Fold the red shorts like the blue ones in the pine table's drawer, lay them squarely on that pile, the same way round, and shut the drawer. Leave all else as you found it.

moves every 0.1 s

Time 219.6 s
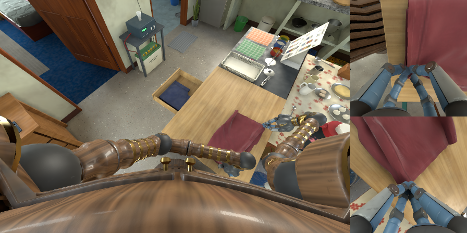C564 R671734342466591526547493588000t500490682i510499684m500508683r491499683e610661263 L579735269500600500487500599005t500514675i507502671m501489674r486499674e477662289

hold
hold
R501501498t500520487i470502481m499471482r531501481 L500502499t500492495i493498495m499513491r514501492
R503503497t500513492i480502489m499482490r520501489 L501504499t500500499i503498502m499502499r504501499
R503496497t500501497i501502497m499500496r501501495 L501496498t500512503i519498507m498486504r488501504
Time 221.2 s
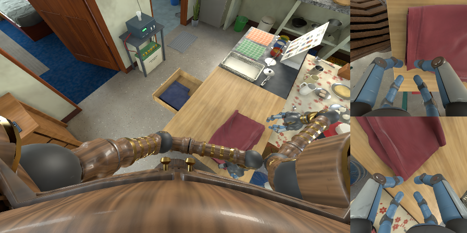C564 R674722341466591526547493588048t500467679i534500679m500534679r466500679e612660263 L580723269500600500487500599049t500534679i534500679m500466679r466500679e478660291

L478495527
L471494535
L469495537
L470496537
L471496536
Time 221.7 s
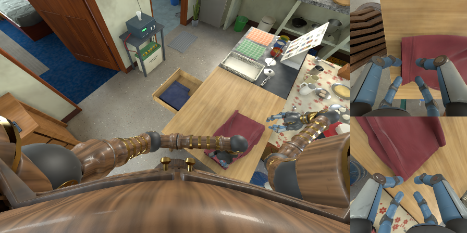C564 R674722341466591526547493588048t500467679i534500679m500534679r466500679e612660262 L566720287501600500487500599060t500540679i540500679m500460679r460500679e462665293

L471496536
L470497536
L470498537
L470498537
L470498537
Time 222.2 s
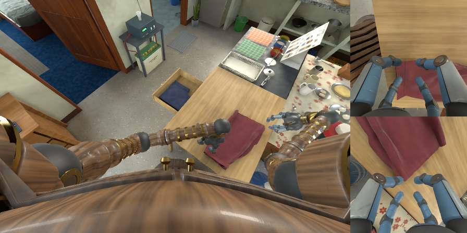C564 R674722341466591526547493588048t500467679i534500679m500534679r466500679e612660262 L552719306501600500487500599060t500540679i540500679m500460679r460500679e448668293

L471498536
L471499536
L471500536
L470500536
L470499537
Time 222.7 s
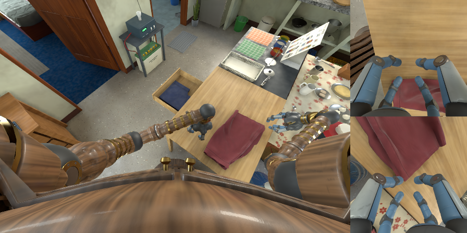C564 R674722341466591526547493588048t500467679i534500679m500534679r466500679e612660262 L535719329500600500487500599060t500540679i540500679m500460679r460500679e438669294

L470500539e484494514
L469501540
L468501542
L468502542
L467503542
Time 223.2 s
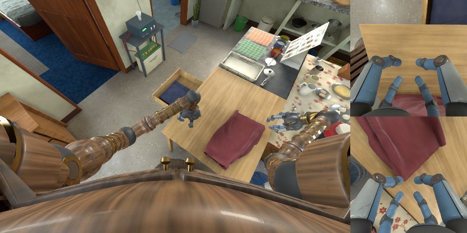C564 R674722340466591526547493588048t500467679i534500679m500534679r466500679e612660262 L520719349500600500487500599060t500540679i540500679m500460679r460500679e429666300

L468503541
L469504540
L469504540
L470505537
L472505535
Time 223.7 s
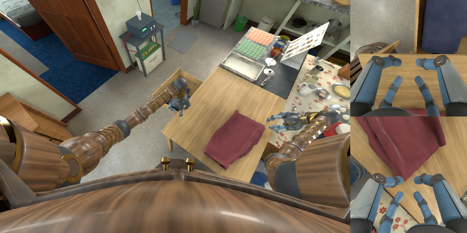C564 R674722340466591526547493588048t500467679i534500679m500534679r466500679e613660262 L502722374500600500487500599060t500540679i540500679m500460679r460500679e422661307

L474505532
L475506530
L477507526
L479508522
L481510519
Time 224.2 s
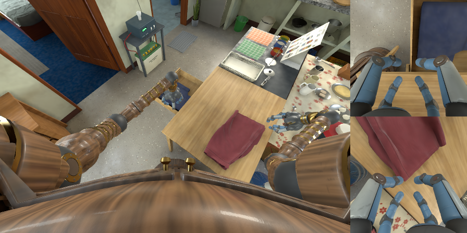C564 R674722340466591526547493588048t500467679i534500679m500534679r466500679e613660262 L490727390500600500487500599060t500540679i540500679m500460679r460500679e419656313

L483513516
L485516514
L487516512
L491511507
hold
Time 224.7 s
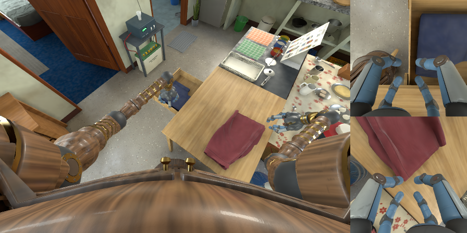C564 R675722340466591526547493588048t500467679i534500679m500534679r466500679e613660262 L483735398500600500487500599060t500540679i540500679m500460679r460500679e418654316

hold
hold
L499512499t500498500i499500500m500501500r502500500
L499524500t500495500i495500500m500505500r505500500
L500529499t500495500r505500500
